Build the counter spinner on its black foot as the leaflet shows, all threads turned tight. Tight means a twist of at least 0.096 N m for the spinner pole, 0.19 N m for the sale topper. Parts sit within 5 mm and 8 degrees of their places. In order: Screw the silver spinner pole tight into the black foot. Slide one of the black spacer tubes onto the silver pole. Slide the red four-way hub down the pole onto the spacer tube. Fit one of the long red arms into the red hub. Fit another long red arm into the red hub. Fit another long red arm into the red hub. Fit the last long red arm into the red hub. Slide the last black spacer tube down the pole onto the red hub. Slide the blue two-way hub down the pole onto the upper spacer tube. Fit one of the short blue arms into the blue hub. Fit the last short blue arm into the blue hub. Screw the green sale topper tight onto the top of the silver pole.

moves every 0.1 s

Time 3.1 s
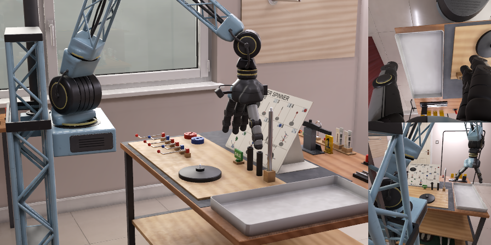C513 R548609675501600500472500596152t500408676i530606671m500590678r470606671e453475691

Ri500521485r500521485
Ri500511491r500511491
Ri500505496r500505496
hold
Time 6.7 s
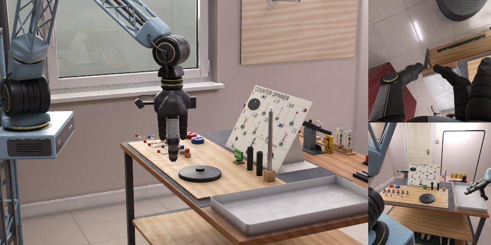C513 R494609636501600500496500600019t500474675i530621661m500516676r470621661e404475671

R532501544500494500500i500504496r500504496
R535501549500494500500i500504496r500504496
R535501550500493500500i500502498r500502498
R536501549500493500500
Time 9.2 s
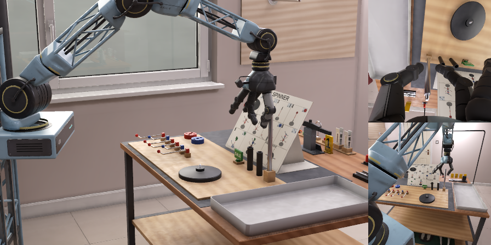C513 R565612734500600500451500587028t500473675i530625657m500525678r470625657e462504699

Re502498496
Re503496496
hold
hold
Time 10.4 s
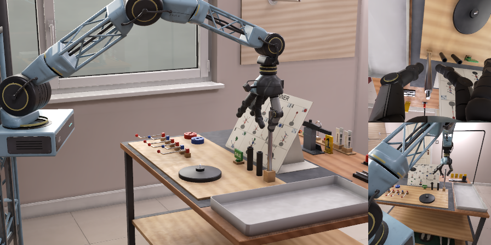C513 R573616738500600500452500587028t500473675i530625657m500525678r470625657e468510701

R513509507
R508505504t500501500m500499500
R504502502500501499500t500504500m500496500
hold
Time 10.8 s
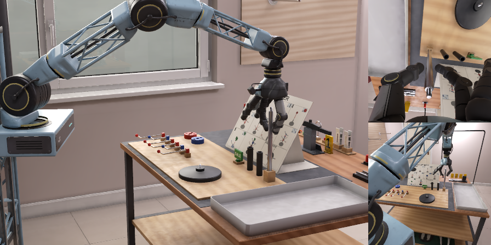C513 R576619740500600500452500588024t500475675i530625657m500523678r470625657e472515703

R500499500t500504500m500496500
Rt500504500m500496500
Rt500504501m500496501
Rt500504501m500496501
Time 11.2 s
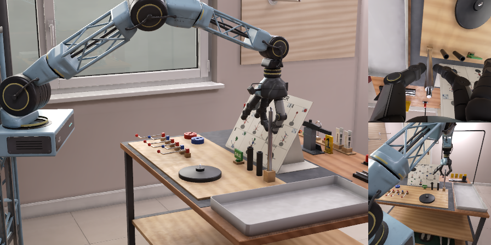C513 R576618740500600500452500588016t500479676i530625657m500518678r470625657e472515703

Rt500504500m500496500
Rt500505500m500494500
R500496500t500505498i500499501m500492497r500499501
R500491500t500513494i500493506m500479490r500493506
R499483500t500521490m500467482
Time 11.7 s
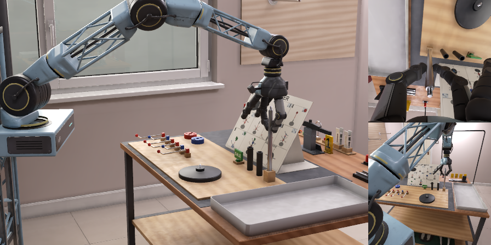C513 R576617740500600500452500588011t500482676i530623658m500516678r470623658e471514704

R499477500t500523489i500492506m500466481r500492506
R500474500t500523489i500492506m500465481r500492506
R500475500i500492506r500492506
R500481500i500492505r500492505
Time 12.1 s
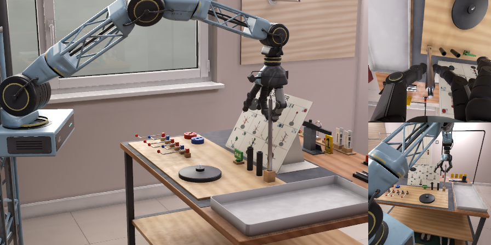C513 R576607740500600500452500588009t500483675i530613666m500515678r470613666e469511704

R500487500i500492505r500492505
R500495500i500492505r500492505
R500498500i500492505r500492505
Ri500492505r500492505
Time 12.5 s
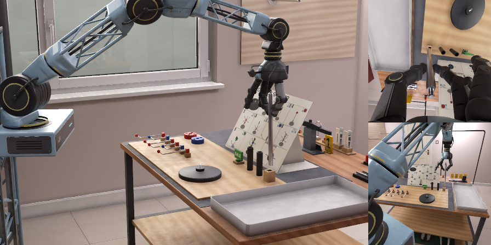C513 R576603740500600500452500588009t500483675i530603672m500515678r470603672e468510704

hold
R498500501500499500500
R490500503500495500500
R478500505500491500500
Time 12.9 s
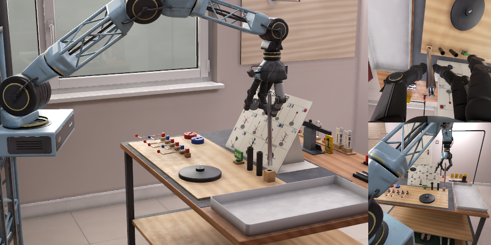C513 R574604740500600500450500586009t500483675i530598675m500515678r470598675e467509704

R462499509501484501500
R448499512501479501500
R441499515501476501500
R439499516501475501500
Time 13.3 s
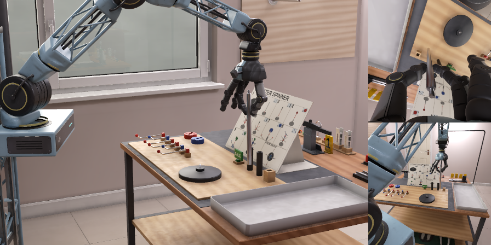C513 R554604745500600500427500568009t500483675i530598675m500515678r470598676e456496700

R440500515501475502500
R440500515501475502500
R441500515501475502500e472478491
R443500515501477502500e475481492
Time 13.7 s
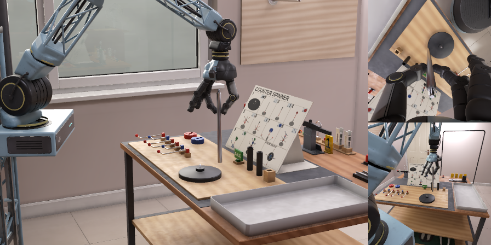C513 R528605752499600501407499536009t500483675i530598675m500515678r470598676e442484696

R456500511501482502500
R471500508501488502500
R486500504500494502500
R496500501500498501500
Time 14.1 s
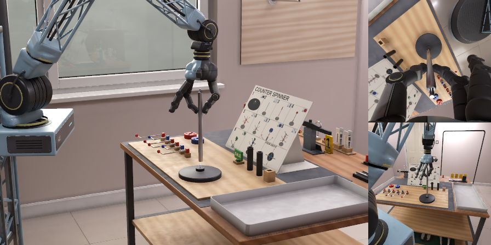C513 R514605756497600500402497517009t500483675i530598675m500515678r470598676e435480695

hold
hold
R500499500
hold
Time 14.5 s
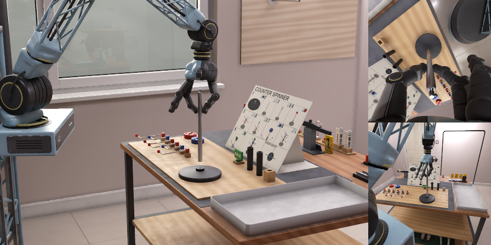C513 R514605756497600501402497517009t500483675i530598675m500515678r470598676e435480695

hold
R500502501
R500506502
R500508501500499500500
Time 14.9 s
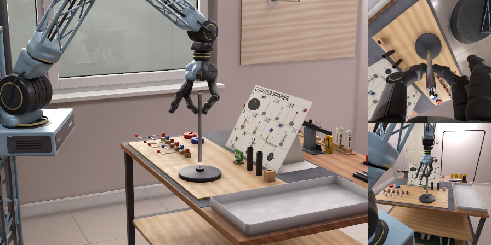C513 R514606756497600501402497517009t500483675i530598675m500515678r470598676e436480695

R501507500
R500505500
R500503500
R500501500
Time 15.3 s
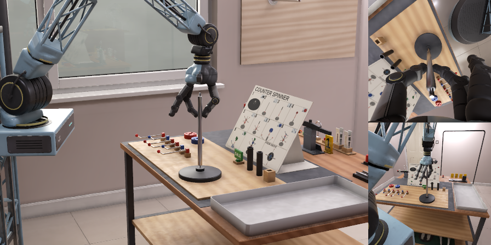C513 R514609757497600501401497516009t500483675i530598675m500515678r470598676e438481695

hold
hold
R500502500t500519492m500470485
R500504500500503500500t500516493m500473487
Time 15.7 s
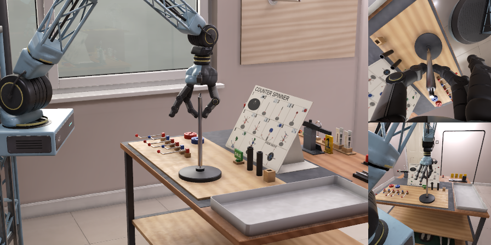C513 R514610757497600501401497517009t500483675i530598675m500515678r470598676e438482695

R500503499500519500500t500515494m500475489
R499500499500535500500t500514495m500477490
R500500499499542499500t500512495m500478490
R500500499499544499500t500512495m500479490
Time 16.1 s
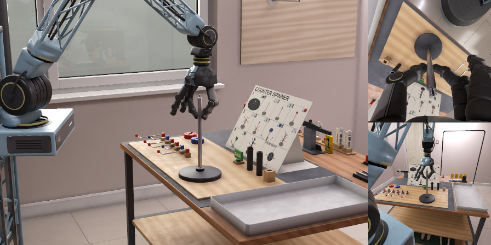C513 R514610757498600502422498563010t500483675i530598676m500516678r470598676e436479700

R500500499499544499500m500480491
R500500499499543500500t500511495
R500500499500543500500t500511496
R500500499500543499500m500481492
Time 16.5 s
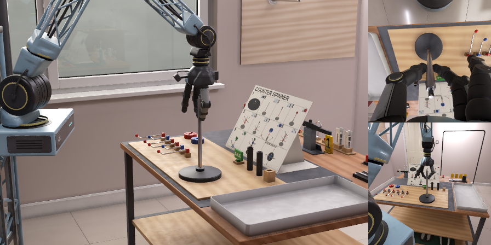C513 R515610756500600502477498597010t500483675i530598676m500516678r470598676e432476708

R499500499499543500500
R499500499499544500500
R500500499499544500500
R499500500499543500500
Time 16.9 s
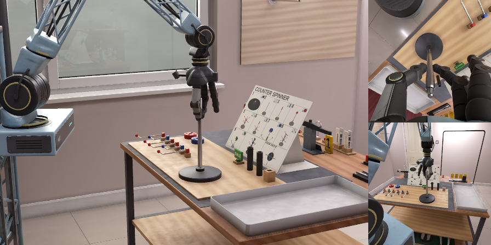C513 R514610756501600501542498591010t500482676i530598676m500515678r470598676e429474715

R499500500499543500500
R499500500499543500500
R499500500499543501500
R500500500499543501500
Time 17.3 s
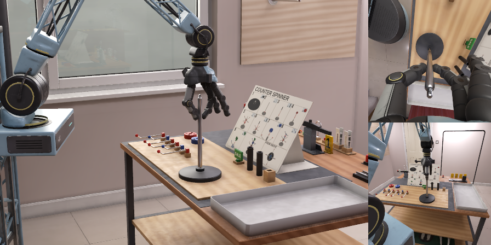C513 R514610756500600500589500547010t500482676i530598676m500515678r470598676e427473721

R500500500500543500500
R499500500500543500500
R500500501500544500500
R500500501499544500500
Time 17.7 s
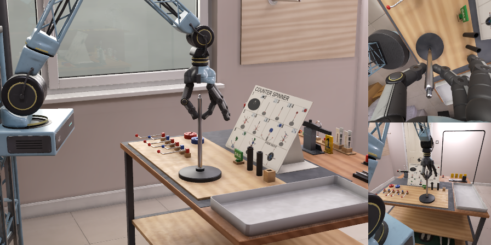C513 R514610756500600500598500482010t500482676i530598676m500515678r470598676e426473726

R500500501499543500500
R500500501500543500500
R500500500500543499500
R501500501500543499500
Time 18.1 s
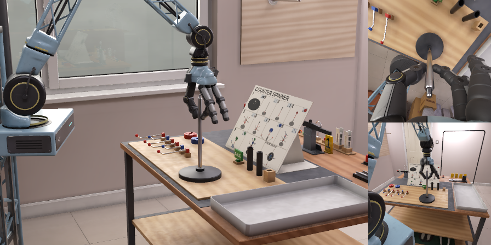C513 R514610756500600500567500426010t500482676i530598676m500515678r470598676e424472732

R501500501500543500500m500482492e499501508
R501500500500543500500
R501500501499543500500
R501500501499544500500
